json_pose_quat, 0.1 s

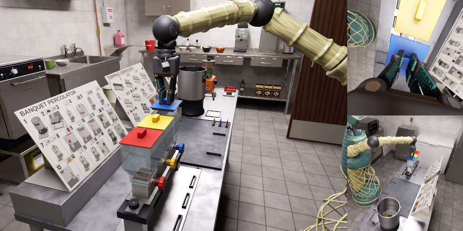R 832 50 352, 0 1 -100, 100 -9 0, 15. Base. Camera 642 829 614, 19 -91 -38, -98 -21 0
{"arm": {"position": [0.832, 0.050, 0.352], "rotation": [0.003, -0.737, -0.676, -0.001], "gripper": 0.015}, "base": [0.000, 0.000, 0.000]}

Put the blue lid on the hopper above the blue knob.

{"arm": {"position": [0.833, 0.050, 0.342], "gripper": 0.007}}
